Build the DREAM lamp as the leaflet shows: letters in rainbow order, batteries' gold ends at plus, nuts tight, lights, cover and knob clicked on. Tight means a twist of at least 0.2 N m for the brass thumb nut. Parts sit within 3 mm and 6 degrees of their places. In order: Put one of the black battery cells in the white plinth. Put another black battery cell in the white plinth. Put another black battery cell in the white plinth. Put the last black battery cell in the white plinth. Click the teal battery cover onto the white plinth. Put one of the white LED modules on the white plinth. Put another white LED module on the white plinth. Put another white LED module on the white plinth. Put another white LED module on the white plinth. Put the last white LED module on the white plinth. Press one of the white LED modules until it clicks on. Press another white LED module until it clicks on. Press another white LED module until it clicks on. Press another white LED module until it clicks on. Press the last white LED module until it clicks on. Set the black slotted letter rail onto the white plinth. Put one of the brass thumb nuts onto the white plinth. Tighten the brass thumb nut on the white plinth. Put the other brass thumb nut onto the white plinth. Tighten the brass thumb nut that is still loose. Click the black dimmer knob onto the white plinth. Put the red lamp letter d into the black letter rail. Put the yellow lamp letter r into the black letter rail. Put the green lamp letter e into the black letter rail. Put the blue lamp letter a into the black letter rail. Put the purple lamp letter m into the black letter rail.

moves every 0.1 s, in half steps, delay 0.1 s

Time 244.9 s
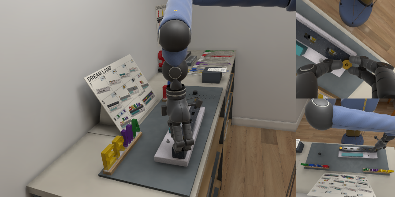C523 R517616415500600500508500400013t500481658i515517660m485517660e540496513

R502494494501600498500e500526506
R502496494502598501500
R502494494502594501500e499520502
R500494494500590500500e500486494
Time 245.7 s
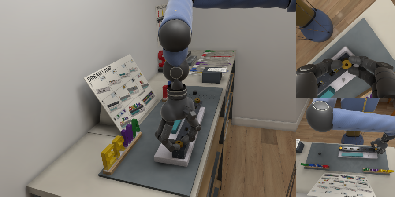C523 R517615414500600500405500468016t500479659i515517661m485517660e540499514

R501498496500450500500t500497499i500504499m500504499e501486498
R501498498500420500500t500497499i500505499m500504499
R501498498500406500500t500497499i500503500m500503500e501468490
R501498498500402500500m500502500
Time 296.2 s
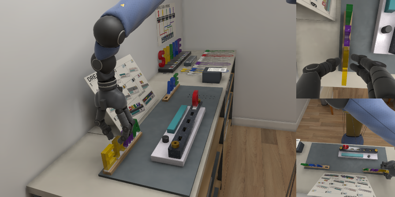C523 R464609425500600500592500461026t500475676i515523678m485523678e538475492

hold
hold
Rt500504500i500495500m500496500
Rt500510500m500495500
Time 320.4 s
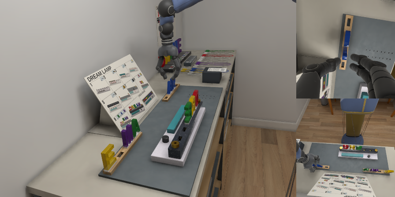C523 R524603566501600499594499465026t500475676i515523678m485523678e621479595

R501504498
R501500498502500501500e493496496
Re493496496
hold
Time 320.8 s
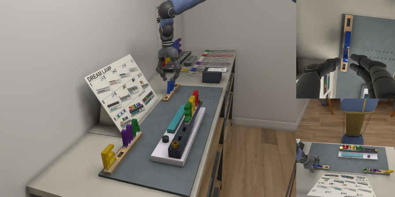C523 R524605566500600500593500464026t500475676i515523678m485523678e620479594

R503496497
hold
hold
hold
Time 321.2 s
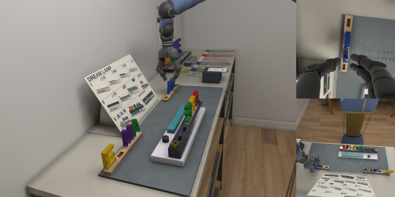C523 R524605566500600500593500464026t500475676i515523678m485523678e621479595

R501508496500502500500
R501520496
R501534496500502500500
R499540498500502500500
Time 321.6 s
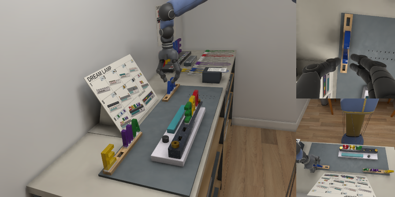C523 R524609566500600500593500463026t500475676i515523678m485523678e620481595

R501544496500502500500
R501540496
R503532497
R501520496
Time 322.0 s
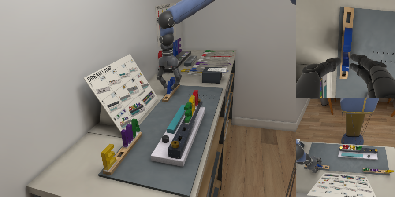C523 R524618566500600500593500462026t500475676i515523678m485523678e617486595

R501508496
hold
hold
Rt500508500i500495500m500496500
Rt500510500
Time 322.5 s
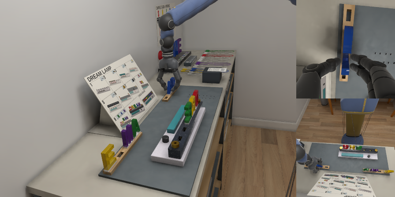C523 R524620566500600500593500462026t500475676i515523678m485523678e617487595

Rt500504500i500495500m500496500
Rt500504500i500495500m500495500
Rt500499500i500499500
Rm500495500
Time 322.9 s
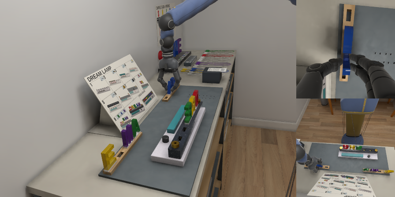C523 R524620566500600500593500462014t500482677i515518679m485518678e617487595

Rt500505498i500496498m500498499
Rt500513495i500490496m500494497
Rt500519492i500485495m500489495
Rt500519491i500485494m500487494
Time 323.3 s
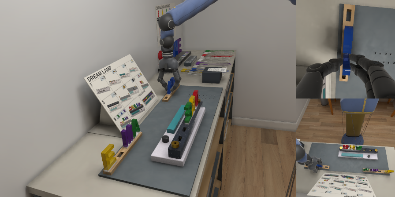C523 R524620566500600500593500462011t500483676i515517678m485517678e617487595

Rt500518492
Ri500485494m500486495
hold
hold
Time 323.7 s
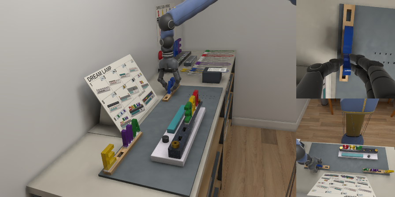C523 R524620566500600500593500462010t500484676i515517678m485517677e617487595

R501482498
R501462496e504484499
R502436486500492500500e505466495
R501416469500480500500e503454490
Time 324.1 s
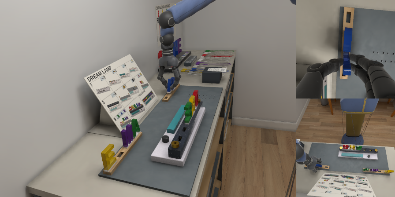C523 R524613565500600500593500464010t500484676i515517678m485516678e619483595

R502404442500460500500
R502404421500444500500
R500410404501434498500
R502420397501428498500e471442469
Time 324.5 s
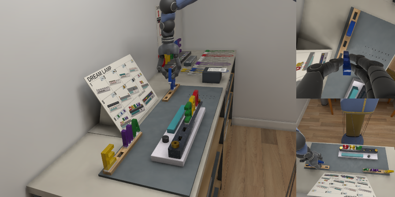C523 R524593550500600500600500501010t500484676i515517678m485516678e617471591

R500428390499422498500e465442463
R503434387499418498500e463446460
R502440384498418499500e461452460
R502446382498416499500e458454457
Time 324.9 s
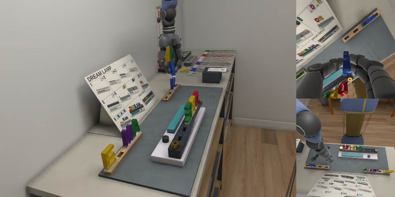C523 R524580527500600501583500556010t500484676i515517678m485516678e610458582

R503452380498416499500e455456452
R502458382498416499500e455460448
R502464384498418499500e455462448
R504468383498418499500
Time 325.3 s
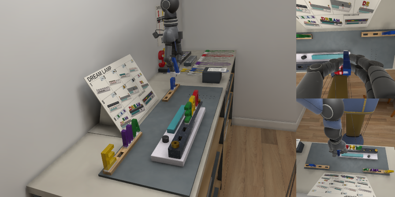C523 R524571502500600501534500594010t500484676i515517678m485516678e599448570

R504474383498418499500
R504480383498418499500
R502486384498418499500e447474431
R502494384498416499500e446474426
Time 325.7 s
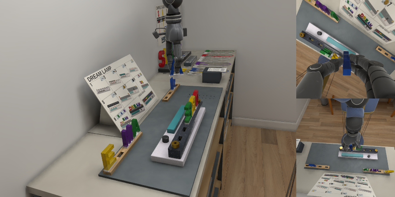C523 R525567480500600500481500598010t500484676i515517678m485516678e591443560

R502506384498416499500
R504520383498418499500
R505540389498422499500
R504560399498428499500e430524424
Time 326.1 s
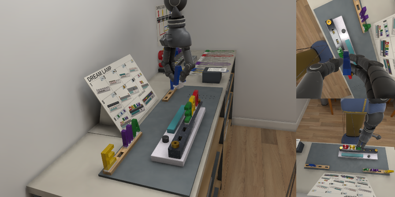C523 R525572453500600501423500564010t500484676i515517678m485516678e574439538

R503586424498446501500e433542442
R502602449498466501500
R501600475498484501500
R502584494
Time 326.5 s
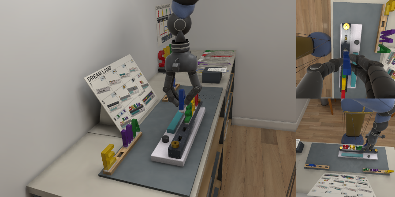C523 R525589442501600500408500540010t500484676i515517678m485516678e563446528

R502558499
R502534499
R503516497
R503506497
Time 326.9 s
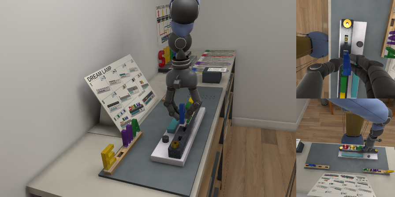C523 R525601441500600500408500539010t500484676i515517678m485516678e557456527

R501500498
hold
hold
hold
hold
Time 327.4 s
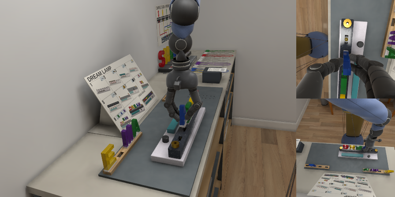C523 R525601442500600500408500539010t500484676i515517678m485516678e557457527

R503504497501498504500
R505510495500498508500
R505514495500500508500
R503514497500500506500
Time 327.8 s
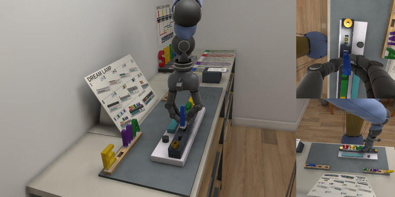C523 R526604441496600500408496539010t500484676i515517678m485516678e556458527

R503514497
R503514497499500502500
R501514496
R501516498e495512496
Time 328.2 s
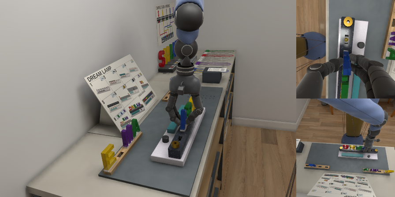C523 R526607441494600499408495539010t500484676i515517678m485516678e555460527

R501510498
hold
hold
hold
Rt500509497i500492498m500493498
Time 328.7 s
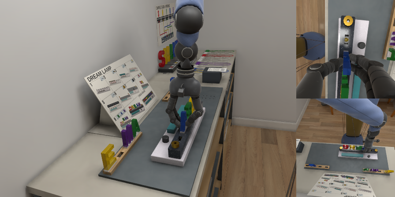C523 R526608441494600499408495539012t500483676i515517678m485517678e555460526

Rt500501500i500499500m500499500
Rt500499500i500501500m500501500
Rt500497500i500503500m500503500
Rt500497500i500504500m500504500
Rt500497500
hold
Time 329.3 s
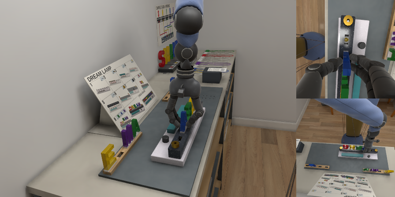C523 R525609441494600499408495539020t500479676i515521678m485521678e555461526

Rt500498500
Rt500498500i500501500m500501500
Rt500498500
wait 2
R501480496t500498500i500501499m500502500
R501458496
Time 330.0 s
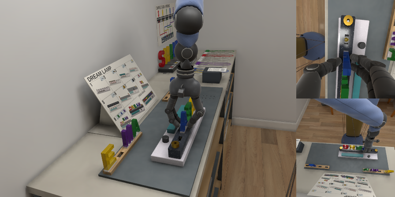C523 R526608441494600499408495539023t500476676i515522678m485522678e555460527

R494424498t500499500i500501500m500501500
R486396498
R471380498501500498500e543426504
R455386498e537432494
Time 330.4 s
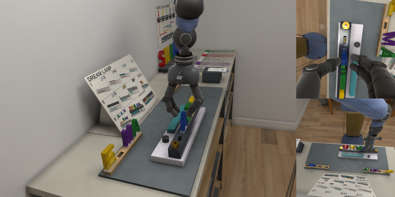C523 R523591441494600499408494539026t500475676i515523678m485523678e563447528

R428408496501502496500
R407436498501504496500
R390478500501508496500
R380512499501512496500
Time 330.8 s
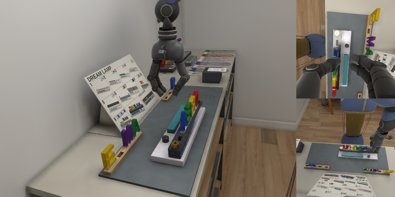C523 R507573442496600499409497541026t500475676i515523678m485523678e563441523

R382544498501514498500
R392564498501512498500
R409578499e446564447
R426584498502500501500e457540434
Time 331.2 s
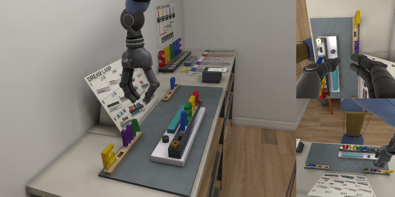C523 R485582442500600500412500548026t500475676i515523678m485523678e555450515

R447584495501490502500e470500406
R464576496501480502500e483476393
R482554499501484502500e489484422
R494534500499492504500e492504469
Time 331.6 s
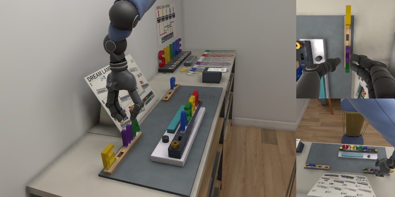C523 R472600442501600501409501541026t500475676i515523678m485523678e547451493

R499520502
R502510501
R502502499
hold
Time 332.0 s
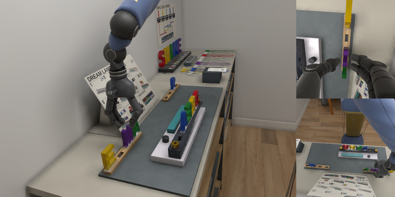C523 R471604443500600500408500539026t500475676i515523678m485523678e547451492

hold
hold
hold
R499512496
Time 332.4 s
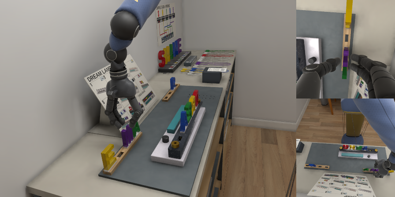C523 R471604442500600500408500539026t500475676i515523678m485523678e547451492

R500528494
R500544494501500498500
R501550496
R501542498
